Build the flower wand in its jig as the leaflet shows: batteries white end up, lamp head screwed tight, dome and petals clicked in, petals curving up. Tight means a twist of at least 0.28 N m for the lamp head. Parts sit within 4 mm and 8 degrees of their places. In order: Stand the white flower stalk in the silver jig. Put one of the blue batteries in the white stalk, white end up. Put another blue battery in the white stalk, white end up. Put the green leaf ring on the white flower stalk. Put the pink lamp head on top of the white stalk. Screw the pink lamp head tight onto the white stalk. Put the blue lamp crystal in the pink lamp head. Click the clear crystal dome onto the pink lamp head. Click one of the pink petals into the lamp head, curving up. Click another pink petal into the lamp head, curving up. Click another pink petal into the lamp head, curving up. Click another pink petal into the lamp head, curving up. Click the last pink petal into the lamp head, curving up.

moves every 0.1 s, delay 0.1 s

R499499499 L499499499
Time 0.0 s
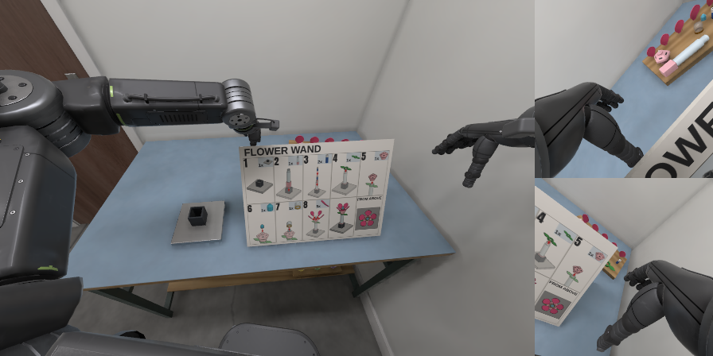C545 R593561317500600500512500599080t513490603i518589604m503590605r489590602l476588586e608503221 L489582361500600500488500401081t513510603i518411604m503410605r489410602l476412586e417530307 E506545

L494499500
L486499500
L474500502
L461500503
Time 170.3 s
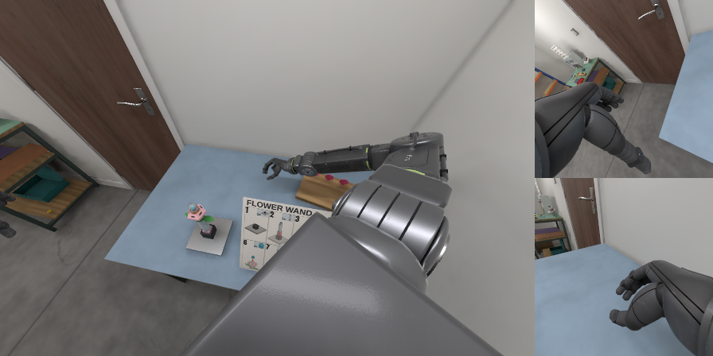C551 R504649372439578484468495595022t512522604i520557605m505557605r492534555l482533550e587574319 L371580290500600500569500428081t513510603i518411604m503410605r489410602l476412586e382531197 E456551

R574518520501519491500
R576515516502519491500
R579511511502519491500
R580508507503519491500
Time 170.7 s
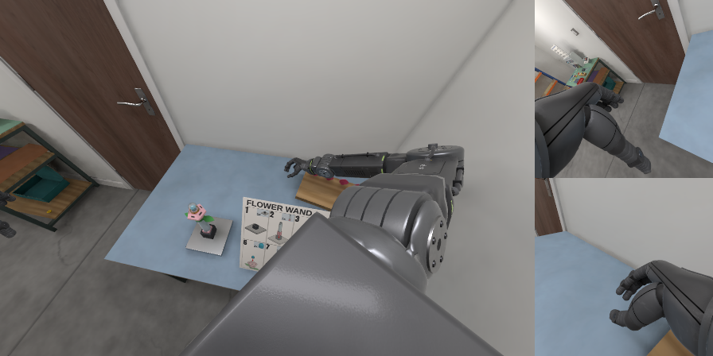C551 R529655379444583497489496599022t512522604i520557605m505557605r492534555l482533550e593576309 L371580290500600500569500428081t513510603i518411604m503410605r489410602l476412586e382531197 E456551

R581505503503519491500
R582503500504520491500
R582501495504520492500
R582501491505521492500
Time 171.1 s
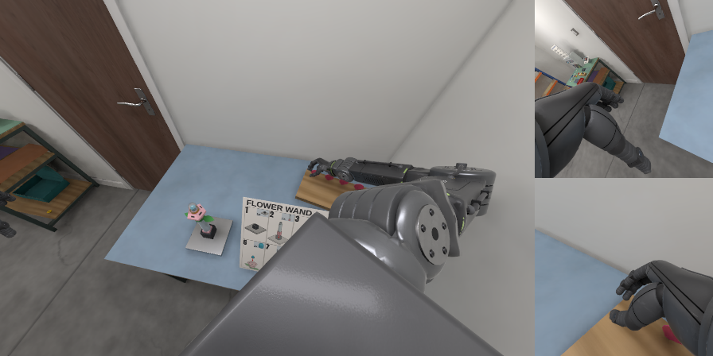C551 R556657382453588511510493599022t512522604i520557605m505557605r492534555l482533550e599579295 L371580290500600500569500428081t513510603i518411604m503410605r489410602l476412586e382531197 E456551

R581501486506521493500
R580501482506521493500
R578502477506520492500
R575502474506518490500
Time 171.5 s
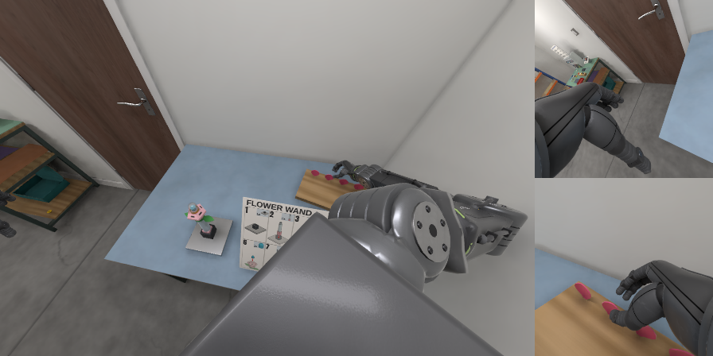C551 R583657378465590526532485594022t512522604i520557605m505557605r492534555l482533550e601585279 L371580290500600500569500428081t513510603i518411604m503410605r489410602l476412586e382531197 E456551

R567504472504513487500
R556506474502507485500
R536511481500503488500
R519516490500501492500
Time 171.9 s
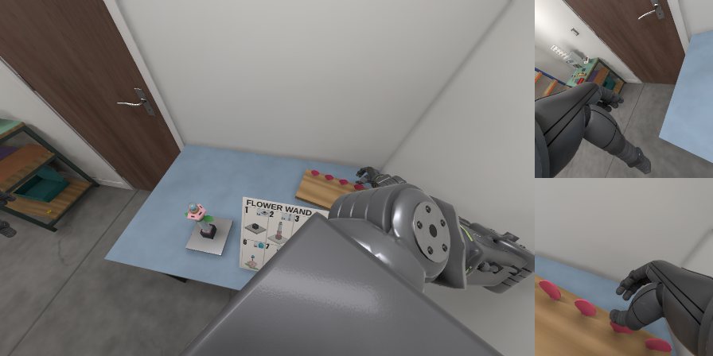C551 R603658371480592534542477588022t512522604i520557605m505557605r492534555l482533550e600588270 L371580290500600500569500428081t513510603i518411604m503410605r489410602l476412586e382531197 E456551

R506514496
R501508499500500498500
hold
hold
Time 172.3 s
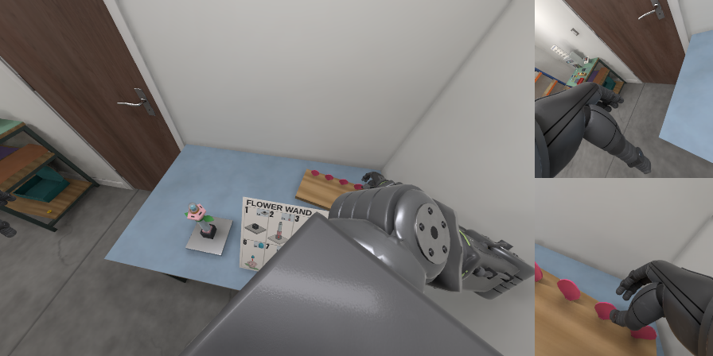C551 R608663369486593534540474588022t512522604i520557605m505557605r492534555l482533550e598592269 L371580290500600500569500428081t513510603i518411604m503410605r489410602l476412586e382531197 E456551

hold
R500507501
R499514503499501500500
R498518505
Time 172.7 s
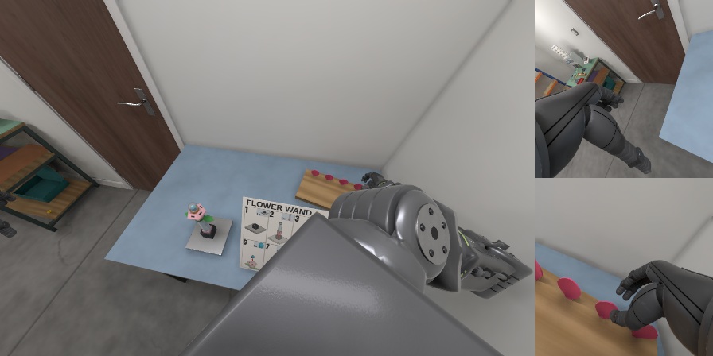C551 R608665369487593534541474588022t512522604i520557605m505557605r492534555l482533550e597593270 L371580290500600500569500428081t513510603i518411604m503410605r489410602l476412586e382531197 E456551

R497516505t500502500i500498500m500498500
R498513504t500504500i500496500m500496500
R499509502
R499506501t500503500i500496500m500496500
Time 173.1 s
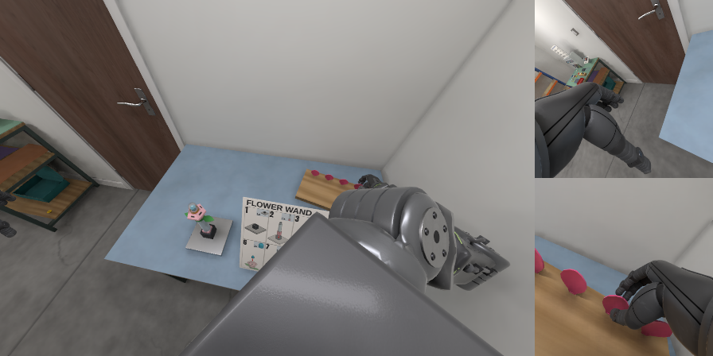C551 R607670371487593533541475588016t512525604i520554605m505554605r492534555l482533550e595596273 L371580290500600500569500428081t513510603i518411604m503410605r489410602l476412586e382531197 E456551

R500503500t500503500i500496500m500496500
Rt500503500i500496500m500496500
R500500500t500503500i500496500m500496500
Rt500503500i500496500m500496500
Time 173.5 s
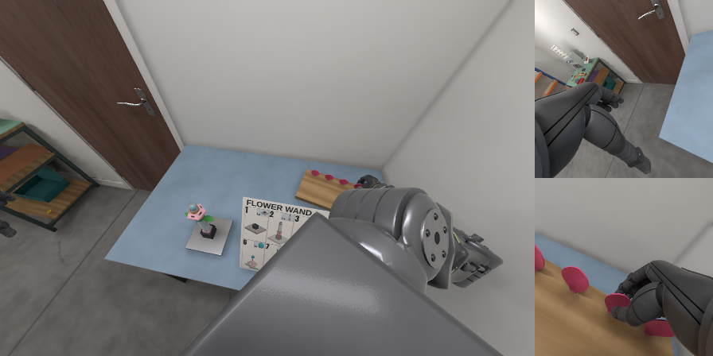C551 R607671371487593533541475588009t513528604i520550605m505550605r492534555l482533550e594597274 L371580290500600500569500428081t513510603i518411604m503410605r489410602l476412586e382531197 E456551

Rt500503500i500495500m500496500
Rt500503500i500495500m500496500
Rt500500501i500495500m500495500
R500496499t501506498i499497498m500497498
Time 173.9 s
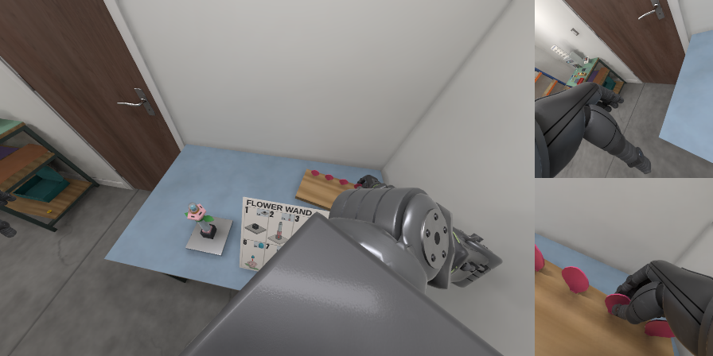C551 R607671372487593533541475588003t513530605i520545606m505545606r492534555l482533550e594597274 L371580290500600500569500428081t513510603i518411604m503410605r489410602l476412586e382531197 E456551

R500490499t503522490i497490495m499491494r500500498l500500499
R500480498t505534480i496484491m499485490l500500498
R500467498t505536477i496481490m499484489r500500497
R490463503502497503500t505534478i496480489m499483489l501500498
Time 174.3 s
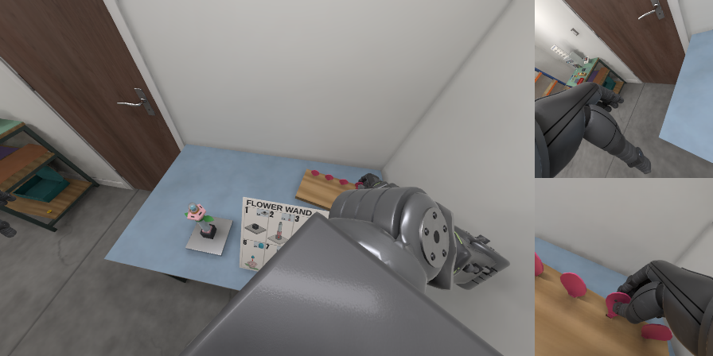C551 R607665371487594533541475588000t513533603i518546605m504544604r492534553l482533548e596594272 L371580290500600500569500428081t513510603i518411604m503410605r489410602l476412586e382531197 E456551

R471468512505491508500t505533479r500500498l501501498
R451479520506486512500i496479489m499483490r500500498
R438488523505483513500r500500498l500500498
R431494523502482512500
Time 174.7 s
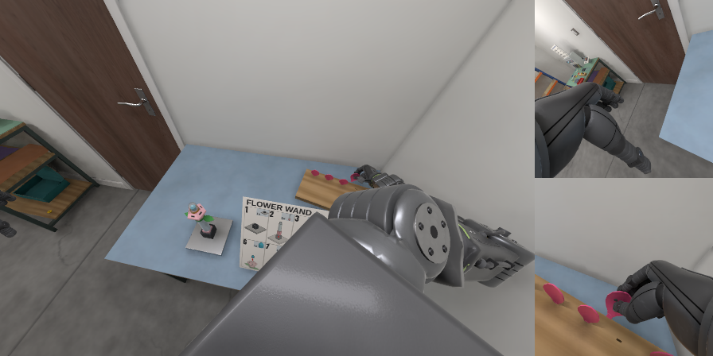C551 R596657376476590536534474590000t513534603i520545605m505545605r492534551l483534546e599589273 L371580290500600500569500428081t513510603i518411604m503410605r489410602l476412586e382531198 E456551

R427496521500481511500m498483489r500500498l500500498
R425497518499481510500
R424498514498481510500
R424498511497482509500r499501498l500501499
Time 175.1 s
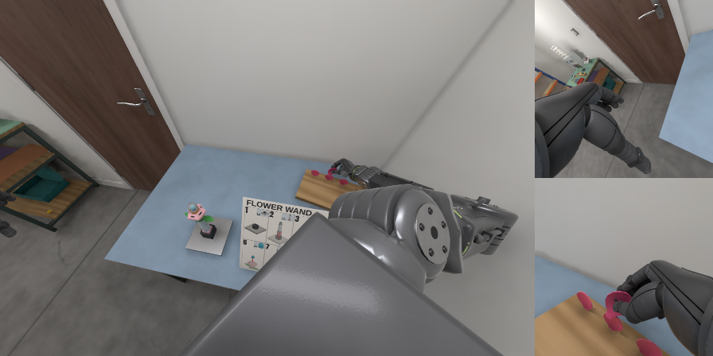C551 R568656384456585527515477596000t513534603i520545605m506545605r492534549l482534544e599584289 L371580290500600500569500428081t513510603i518411604m503410605r489410602l476412586e382531197 E456551

R424498508496483508500
R423497505495483507500
R423496501494484507500
R424494498494484507500
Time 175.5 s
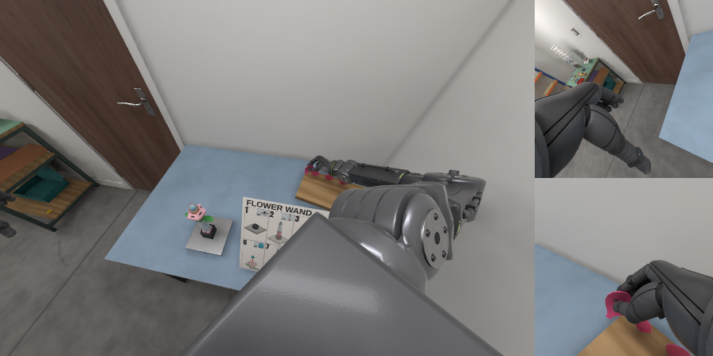C551 R545656386445582515500482598000t513534603i520545605m506545605r491535547l482534543e596582300 L371580290500600500569500428081t513510603i518411604m503410605r489410602l476412586e382531197 E456551

R425492494494485507500
R427490491494486506500
R429487487494487506500t504533480r500501499l500501499
R430484484494487506500
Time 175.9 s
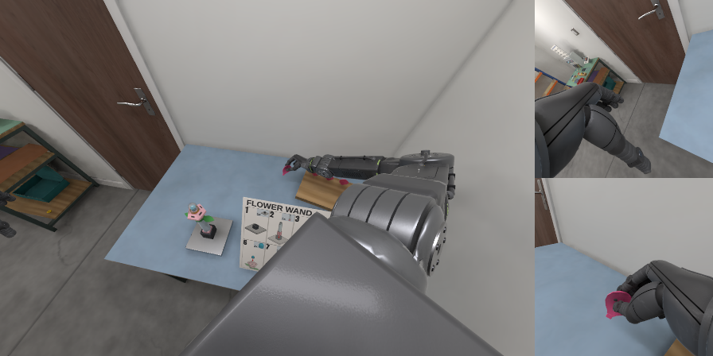C551 R519654384438578500484488598000t513534603i520545605m506545605r491535547l482534543e589580313 L371580290500600500569500428081t513510603i518411604m503410605r489410602l476412586e382531197 E456551

R432482481494488507500
R434481479495488507500
R435479477495489508500
R436478475495489507500
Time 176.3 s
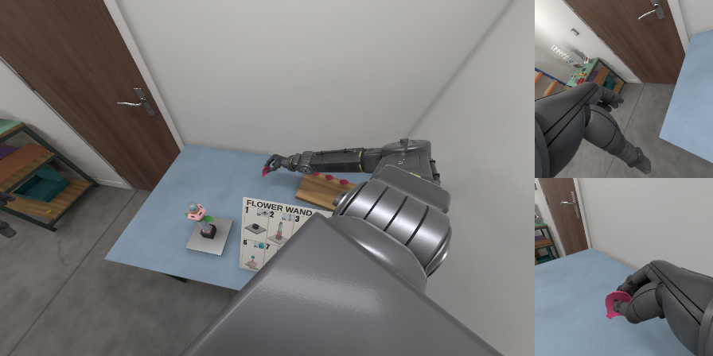C551 R493648377432572484470493595000t513534603i520545605m506545605r491535547l482535542e580578324 L371580290500600500569500428081t513510603i518411604m503410605r489410602l476412586e382531197 E456551

R436476473494489507500
R436475472494489506500
R436474470494489505500
R436473469494489503500e464491524
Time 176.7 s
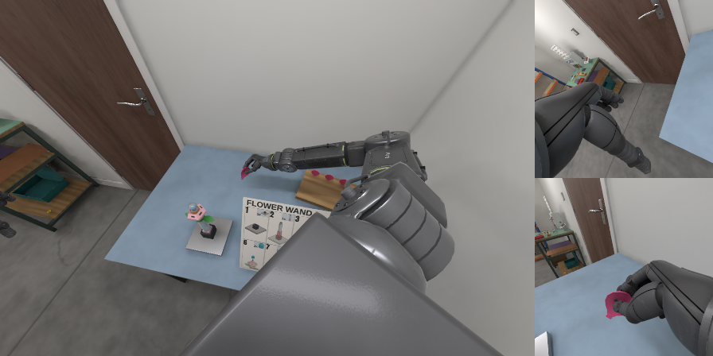C551 R471640368430565471459497591000t513534603i520545605m506545605r491535547l482535542e571578331 L371580290500600500569500428081t513510603i518411604m503410605r489410602l476412586e382531197 E456551

R435472467493489500500
R436471466492490495500
R438472465492491488500
R443473464492492481500
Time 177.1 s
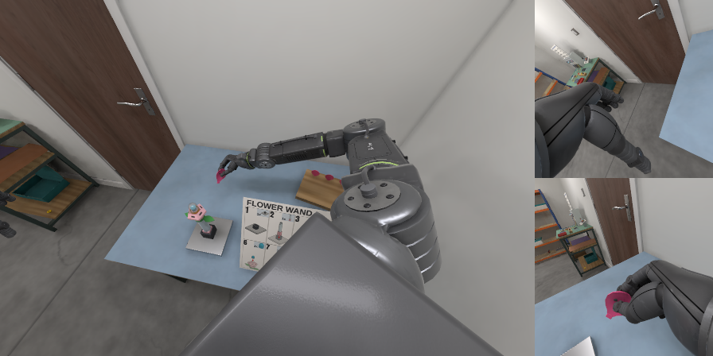C551 R450631357436564457449507586000t513534603i520545605m506545605r491535547l482535542e557573339 L371580290500600500569500428081t513510603i518411604m503410605r489410602l476412586e382531197 E456551

R449474464492492476500
R458476466492492472500
R468480469493493470500
R477484472494494470500
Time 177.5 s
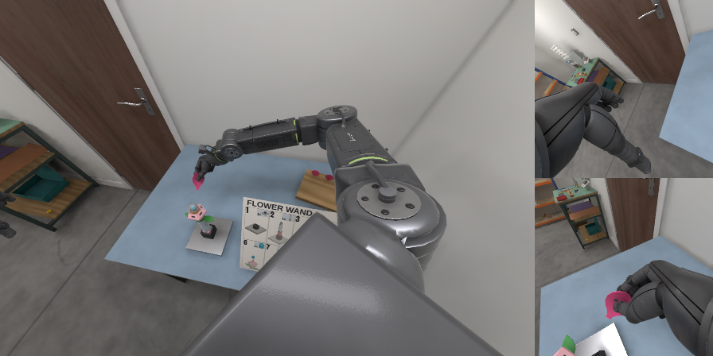C551 R435624346462575446448531579000t513534603i520545605m506545605r491535547l482535542e538568344 L372580290500600500569500428081t513510603i518411604m503410605r489410602l476412586e382531197 E456551

R485488476496496471500
R490492479497497473500
R495495482498498475500
R499499484499499479500t503532481r500501500
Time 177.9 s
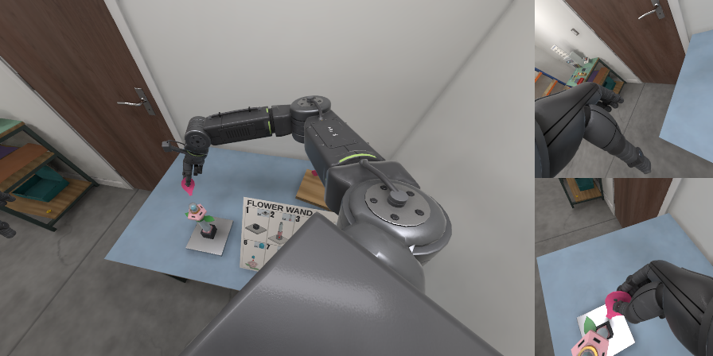C551 R431621338489580441458550575000t513534603i520545605m506545605r491535547l482535542e522564345 L372580290500600500569500428081t513510603i518411604m503410605r489410602l476412586e383531196 E456551

R502503485499499484500
R504506486500500489500
R505507488
R505506491
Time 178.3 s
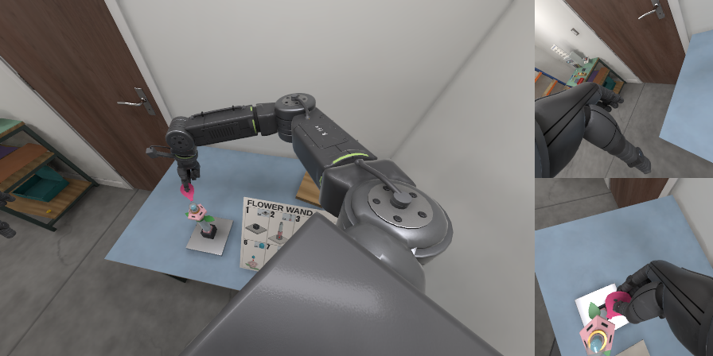C551 R432623334502580440466557575000t513533603i520545605m506545605r492536547l482535542e516563344 L372580290500600500569500428081t513510603i518411604m503410605r489410602l476412586e383531196 E456551

hold
hold
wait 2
R502500499501499501500
R503500497502499503500
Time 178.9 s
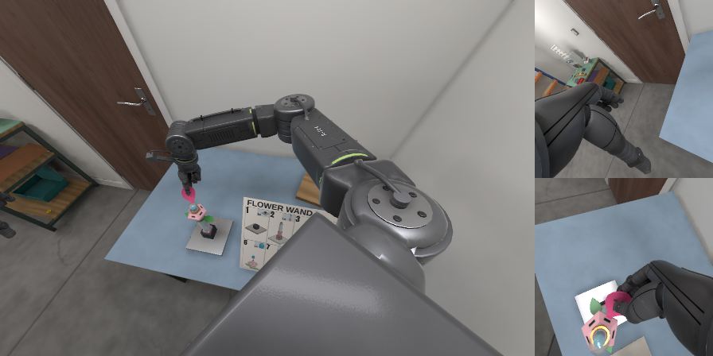C551 R433624333502580440466557575000t513533603i520545605m506545605r492536547l482535542e516563343 L372580290500600500569500428081t513510603i518411604m503410605r489410602l476412586e383531196 E456551

R504500496503499503500
R504500496503499503500
hold
R502499498501500502500
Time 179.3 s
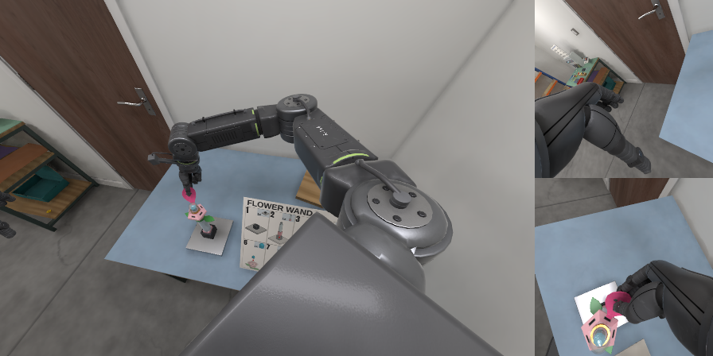C551 R434624332500582442464554576000t513533603i520545605m506545605r492536547l482535542e518563344 L372580290500600500569500428081t513510603i518411604m503410605r489410602l476412586e383531196 E456551

R501499499
hold
hold
R501500499
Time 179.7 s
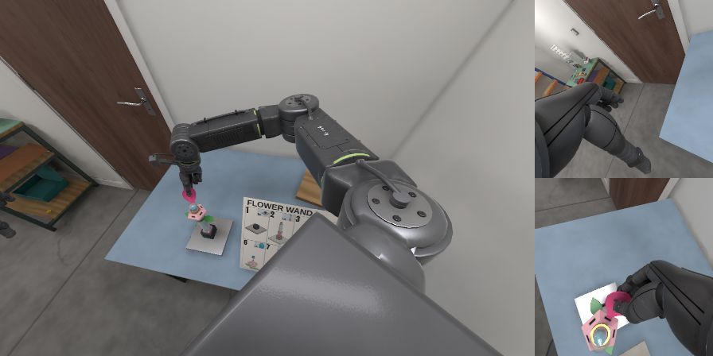C551 R434624332499582443463553577000t513533603i520545605m506545605r492536547l482535542e519563344 L372580290500600500569500428081t513510603i518411604m503410605r489410602l476412586e383531196 E456551

R502501498501500499500
R502502496
R503502495
R503502495500500500500
R503502496
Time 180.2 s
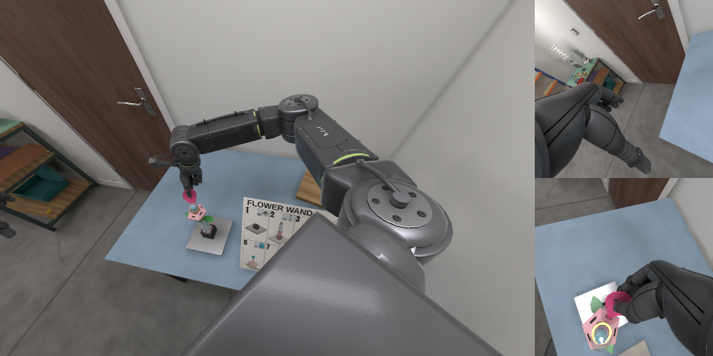C551 R434625331500583444464552577000t513533603i520545605m506545605r492536547l482535542e518563344 L372580290500600500569500428081t513510603i518411604m503410605r489410602l476412586e383531196 E456551

hold
hold
hold
R503502496
R504504494499501500500
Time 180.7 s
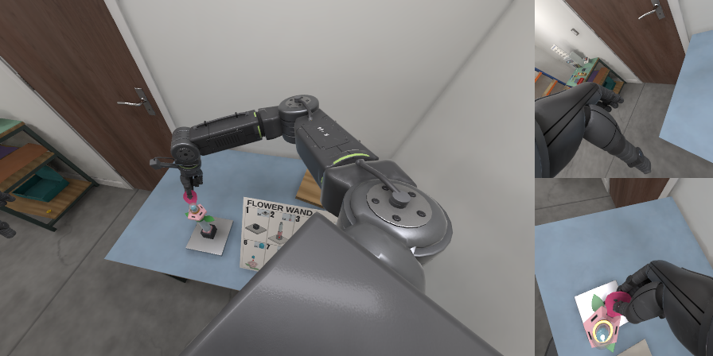C551 R435625330500583444463552577000t513533603i520545605m506545605r492536547l482535542e519564344 L372580290500600500569500428081t513510603i518411604m503410605r489410602l476412586e383531196 E456551

R505504492
R505505492
R505506491
R505506491
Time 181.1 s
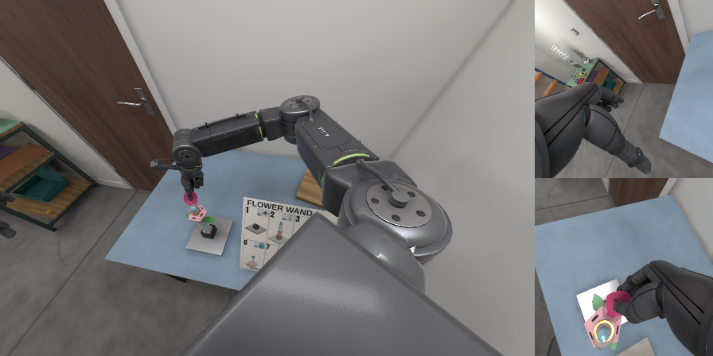C551 R435626328499582443464553577000t513533603i520545605m506545604r492536547l482535542e520564344 L372580290500600500569500428081t513510603i518411604m503410605r489410602l476412586e382531196 E456551

R505507492
R505507492
Rt505534479i495481490
R504507494
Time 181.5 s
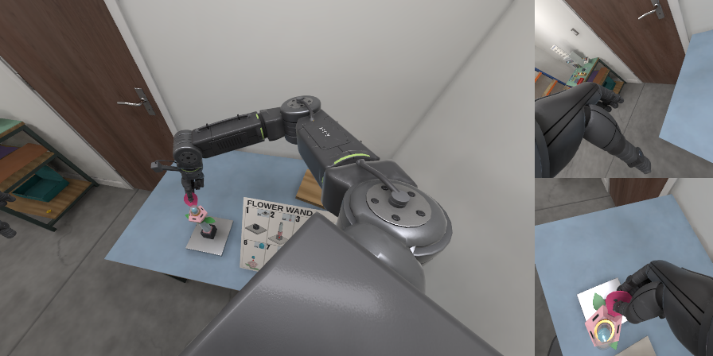C551 R436626327498582443464553577000t513534603i520545605m506545604r492536547l482535542e520564344 L372580290500600500569500428081t513510603i518411604m503410605r489410602l476412586e383531196 E456551

R502505497
R500504501
R498502504
R497501506
R497500506
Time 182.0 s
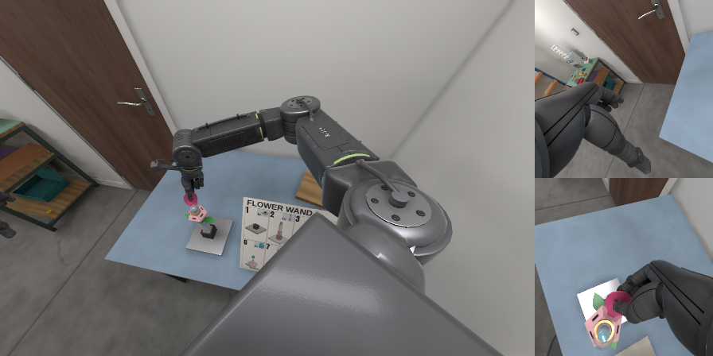C551 R435626329499582443464553577000t513533603i520545605m506545604r492536547l482535542e519564344 L372580290500600500569500428081t513510603i518411604m503410605r489410602l476412586e382531197 E456551

R498499505
R500498503
R500497501
hold
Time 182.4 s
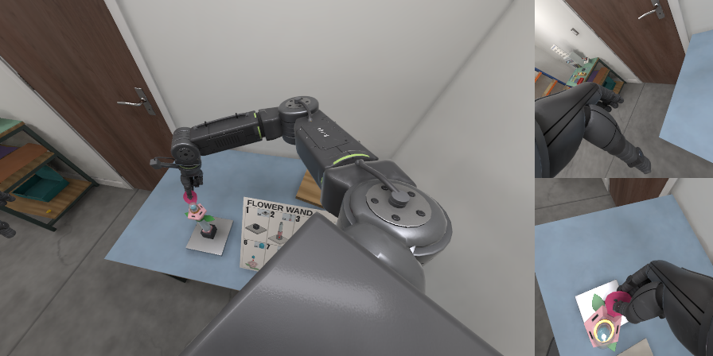C551 R435626330499582443464553577000t513534603i520545605m506545605r492536547l482535542e519564344 L372580290500600500569500428081t513510603i518411604m503410605r489410602l476412586e383531196 E456551

hold
R501498500
hold
hold
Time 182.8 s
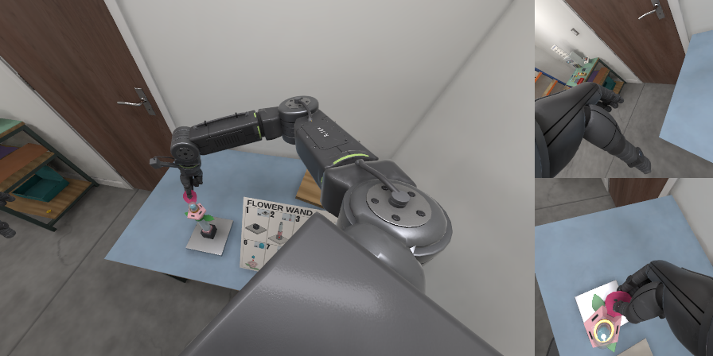C551 R434625330499582443464553577000t513534603i520545605m506545605r492536547l482535542e519564344 L372580290500600500569500428081t513510603i518411604m503410605r489410602l476412586e383531196 E456551

hold
hold
R502500498501500501500
Rt504527486i496485493m498486492
R502500498t501510497i499495498m499495498
